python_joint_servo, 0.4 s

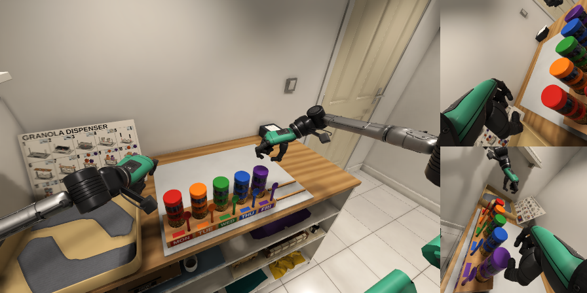R joints 92 72 -103 70 148 -69 -87, 494 -391 213, 9 24 -97, 36 90 26, 15, tips 17 26 106, 17 68 108, 7 44 75, -10 41 66, -21 39 60. L joints 72 42 -81 114 25 -54 41, 530 17 227, 46 1 -89, -69 63 -35, 15, tips 17 -26 106, 17 -68 108, 6 -43 74, -10 -40 66, -22 -39 60. Torso joints 375. Base. Head -23 31. Camera 92 -35 595, 78 -33 -54, -39 -92 1
right.servo_j([1.610, 1.263, -1.794, 1.218, 2.575, -1.200, -1.523])
right.gripper.move(0.015)
right.move_thumb(0.017, 0.026, 0.106)
right.move_index(0.017, 0.068, 0.108)
right.move_middle(0.007, 0.044, 0.075)
right.move_ring(-0.010, 0.041, 0.066)
right.move_little(-0.021, 0.039, 0.060)
left.servo_j([1.249, 0.726, -1.411, 1.985, 0.444, -0.936, 0.723])
left.gripper.move(0.015)
left.move_thumb(0.017, -0.026, 0.106)
left.move_index(0.017, -0.068, 0.108)
left.move_middle(0.006, -0.043, 0.074)
left.move_ring(-0.010, -0.040, 0.066)
left.move_little(-0.022, -0.039, 0.060)
torso.move(0.375)
base.move(0.000, 0.000, 0.000)
head.move(-0.399, 0.547)

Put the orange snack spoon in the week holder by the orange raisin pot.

right.gripper.move(0.016)
right.move_index(0.018, 0.069, 0.107)
right.move_middle(0.007, 0.044, 0.074)
left.servo_j([1.304, 0.739, -1.346, 1.829, 0.777, -1.011, 0.674])
left.move_thumb(0.017, -0.025, 0.106)
left.move_little(-0.021, -0.039, 0.059)
